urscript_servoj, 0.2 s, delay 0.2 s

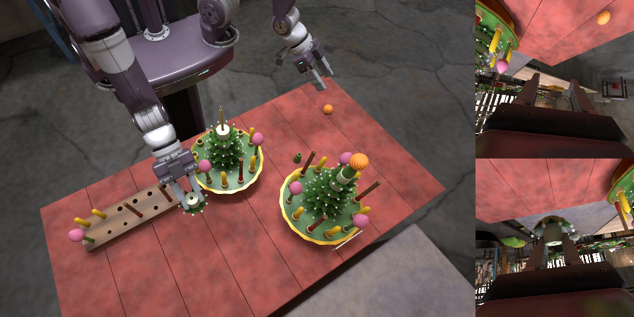R joints -7 23 14 122 13 -27 -6, 538 -151 1067, 74 -1 -67, 1 100 0, 31. L joints 32 2 33 132 -1 -34 -1, 387 393 1070, 62 39 -68, -52 86 1, 58. Torso joints 785. Base. Camera 766 -149 1662, -40 23 -89, 50 86 0
servoj([-0.1242, 0.4049, 0.2464, 2.1312, 0.2183, -0.4794, -0.1014]) # right
rq_move(172) # right
servoj([0.5629, 0.0307, 0.5729, 2.3004, -0.0105, -0.5848, -0.0121]) # left
rq_move(98) # left
set_torso([0.785])
set_base([0.000, 0.000, 0.0000])

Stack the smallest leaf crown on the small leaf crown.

servoj([-0.2509, 0.1433, 0.1885, 2.3030, 0.2043, -0.3268, -0.1347]) # right
rq_move(255) # right
servoj([0.5626, 0.0311, 0.5728, 2.2998, -0.0115, -0.5846, -0.0113]) # left
set_base([0.000, 0.000, -0.0002])
